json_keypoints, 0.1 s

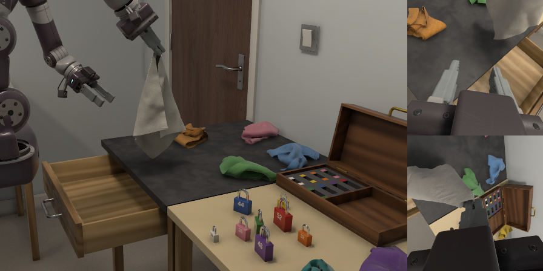R 484 -91 1188, 62 0 -78, 78 -4 62, 2. L 405 175 994, 53 -63 -57, -77 -64 0, 50. Base. Camera -15 -1278 1363, 45 84 -31, 88 -47 2
{"right": {"points": [409.2, -91.8, 1281.8, 475.0, -90.9, 1180.8, 492.2, -91.8, 1194.4]}, "left": {"points": [341.8, 250.5, 1062.9, 378.3, 152.7, 994.2, 432.1, 197.7, 994.5]}, "base": [0.0, 0.0, 0.000]}

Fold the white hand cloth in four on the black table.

{"right": {"points": [412.8, -89.0, 1280.5, 479.5, -86.9, 1180.2, 495.8, -91.0, 1193.3]}, "left": {"points": [340.8, 249.5, 1061.8, 378.4, 151.1, 994.4, 431.8, 196.6, 994.4]}, "base": [-0.2, 0.0, 0.000]}
